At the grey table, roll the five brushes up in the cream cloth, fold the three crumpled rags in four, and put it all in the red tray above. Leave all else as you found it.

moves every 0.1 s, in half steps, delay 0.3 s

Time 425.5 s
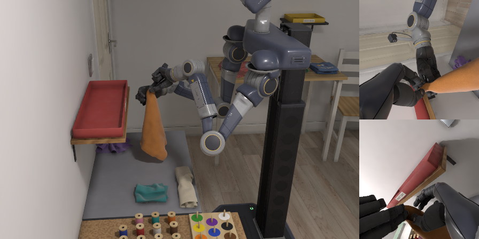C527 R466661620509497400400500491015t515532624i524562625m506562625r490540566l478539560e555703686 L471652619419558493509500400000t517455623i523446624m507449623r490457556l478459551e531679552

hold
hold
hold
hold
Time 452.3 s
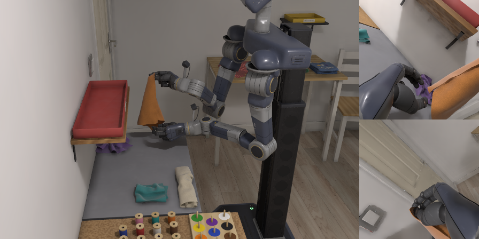C527 R469653658401507508508500600000t517547622i525554625m505548623r490543556l478542551e544699678 L474710645419518556557500582028t515475625i524431625m506431625r490460566l479461560e588703588

hold
hold
hold
hold
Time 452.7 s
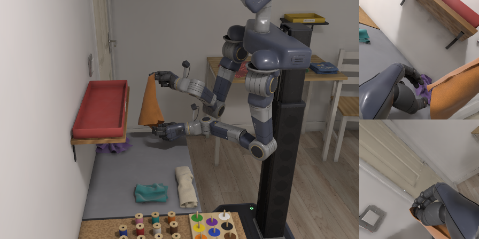C527 R469652658401507508508500600000t517547622i525554625m505548623r490543556l478542551e544699678 L474710645419518556557500582028t515475625i524431625m506431625r490460566l479461560e588703588

hold
hold
hold
hold
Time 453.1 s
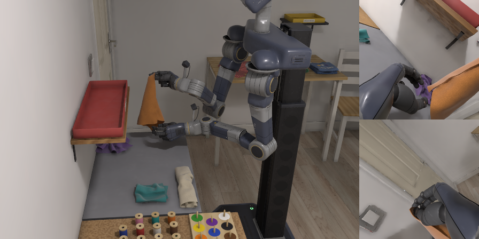C527 R469652658401507508508500600000t517547622i525554625m505548623r490543556l478542551e544699678 L474710645419518556557500582028t515475625i524431625m506431625r490460566l479461560e588703588

hold
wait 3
L496494502t500499500m500501500
L488488504i500501500
L490486502502500502500i500502500m500501500
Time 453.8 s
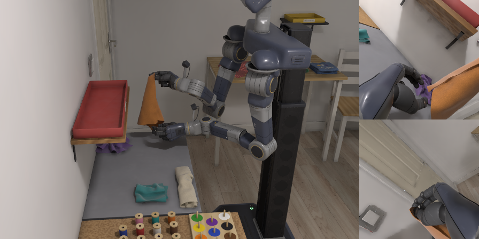C527 R469652658401507508508500600000t517547622i525554625m505548623r490543556l478542551e544699678 L474710645419518556557500582028t515475625i524431625m506431625r490460566l479461560e588703588

L498486502t500499500i500501500
L502484500i500501500m500501500
L502484500t500498500i500501500
L500486500t500499500
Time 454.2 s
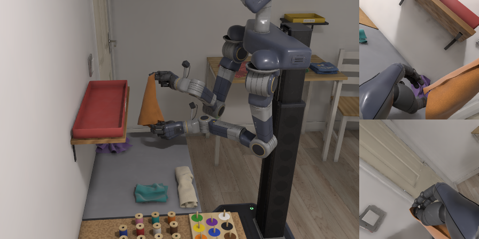C527 R469652658401507508508500600000t517547622i525554625m505548623r490543556l478542551e544699678 L472708646419517556557500582026t515474625i524433625m506432625r490460566l479461560e589703592

L500488500
hold
L502496500
hold
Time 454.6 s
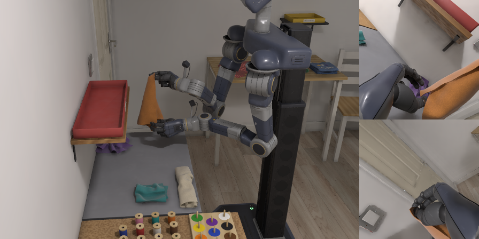C527 R469652658401507508508500600000t517547622i525554625m505548623r490543556l478542551e544699678 L472705646419517556557500582024t516472625i523434625m506433625r490460566l479461560e590702593

Lt500497499i500502499m500502499
Lt500492498i500504499m500504499r500500499l500500499
Lt500498500i500501500m500501500r500501500l500501500
Lt500492498i500503499m500503499r500500499l500500499
Lt499502501i500501501m500501501r500500501l500500501
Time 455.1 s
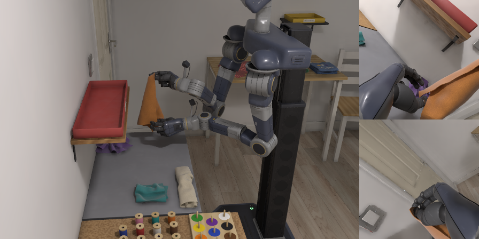C527 R469652658401507508508500600000t517547622i525554625m505548623r490543556l478542551e544699678 L472704646419517556557500582023t516472624i523434625m506434625r490460566l479461560e590702594

Lt500495499i500502500m500503499r500500499l500500499
Lt500504501i500500501m500500501r500500501l500500501
Lt500503501
Lt500499500i500501500m500501500
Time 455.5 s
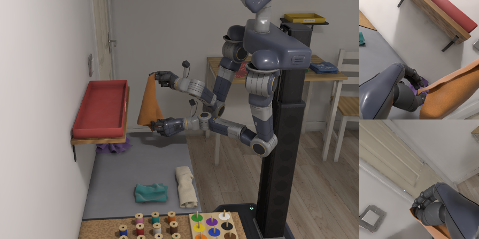C527 R469652658401507508508500600000t517547622i525554625m505548623r490543556l478542551e544699678 L472704646419517556557500582014t515466624i524437625m506437625r490460566l479461559e590702594

Lt501489497i499505498m500505498r500500498l500500498
Lt500498500i500503500m500503500r499500500l501500500
Lt500495499i500503499m500503499r500500499l500500499
Lt501488496i499507498m499506498r500499498l500499498
Lt502479491i498511496m499510495r500500497l501500497
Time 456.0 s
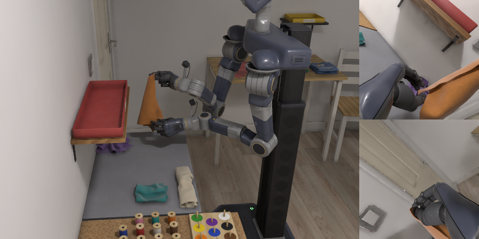C527 R469652658401507508508500600000t517547622i525554625m505548623r490543556l478542551e544699678 L472704646419517556557500582010t516464623i523439625m506439624r490460566l478461560e590702594

Lt502481492i498510497m499509496r500500497l501499497
Lt502482491m500509496r500500497
Lt502483492i499512496r500500497l500500498
Lm500504499r500500497l500500498
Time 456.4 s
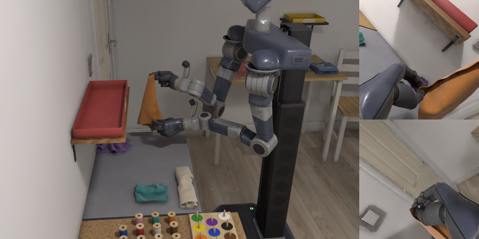C527 R469652658401507508508500600000t517547622i525554625m505548623r490543556l478542551e544699678 L472704646419517556557500582000t516458622i523443624m506444623r490459563l479460557e590702594

Li498513495l500500498
Lt502484493m500505498r500499497l500499498
Lm500506498l500499498
Li497514495l500499498
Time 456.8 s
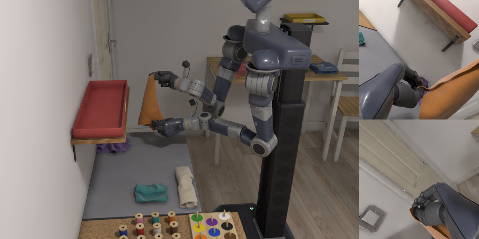C527 R469652658401507508508500600000t517547622i525554625m505548623r490543556l478542551e544699678 L472704646419517556557500582000t516452620i524444625m506450621r490460560l479460554e590702594

Lt502484492r500499499
Lm499506497
Lt502483492i495515495m499506497r500499499
Li495514494r499499499
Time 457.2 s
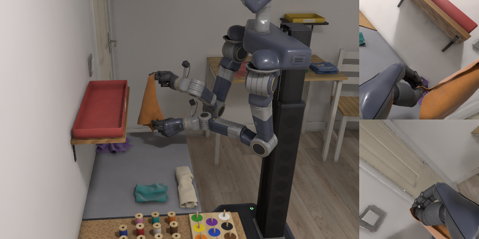C527 R469652658401507508508500600000t517547622i525554625m505548623r490543556l478542551e544699678 L472704646419517556557500582000t517452621i525444625m506451622r490459557l478459552e590702594

Li496515494m500506497
Lt502482491
Lt502482491
Lm500506497
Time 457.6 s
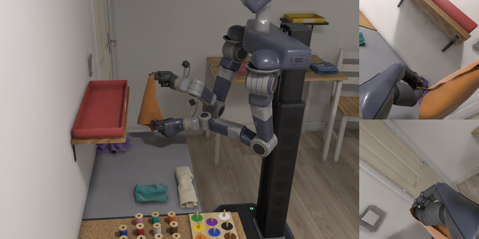C527 R469652658401507508508500600000t517547622i525554625m505548623r490543556l478542551e544699678 L472704646419517556557500582000t516452621i524444626m505452622r490458556l478459551e590702594

hold
hold
R502502502500488500500 L504498488494504496500
R502504506502476498500 L502494480490508492500
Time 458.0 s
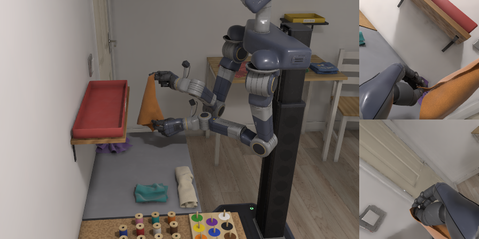C527 R469652658401507508508500600000t517547622i525554625m505548623r490543556l478542551e544699678 L472704646419517556557500582000t517451621i526445626m506452622r490458556l478459551e590702594

R504504506502472496500 L502490478490508490500e496504470
R504504506500470498500 L502488478490508490500e504502482
R502506506500470498500 L502490478490510490500e514498496
R502506506502472498500 L502490476490510490500
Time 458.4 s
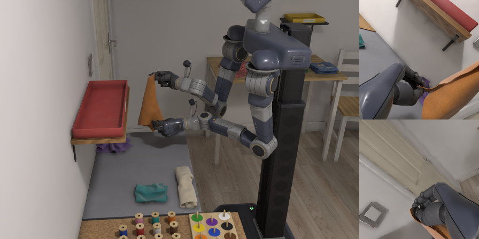C527 R468653658400508499499500600000t517547622i525554625m505548623r490543556l478542551e548701681 L472704644421522558559501580000t517451621i526445626m506452622r490458556l478459551e589703589

R502504506500472498500 L502490476490508492500
R502504506500472496500 L502490476488508492500
R502504506502472496500 L502490476488508490500
R500506506502470498500 L502490476490508490500
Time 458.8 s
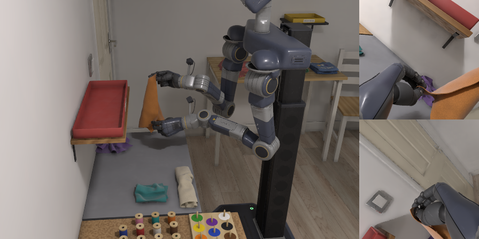C527 R469655659404511475475499597000t517547622i525554625m505548623r490543556l478542551e562704689 L473702638428533561566502575000t517450621i526445626m506452622r490458556l478459551e593702589

R500506506500470498500 L502490478490510492500
R502506506502472496500 L502488478488510492500
R502506506504474496500 L502486478488512494500
R500508506506476496500 L500486478488512494500r500499500
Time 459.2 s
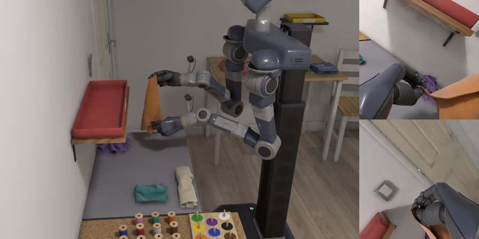C527 R468656659412513454454500589000t517548622i525554625m505548623r490543556l478542551e573704691 L473701633435543563571503571000t517450621i526445626m506452622r490458556l478459551e593702588

R500510504506476496500 L500484478488512494500
R500510504508476496500 L500482476488514496500
R500508504508476496500 L502482476486514496500
R500508504508474494500 L502482478486514496500
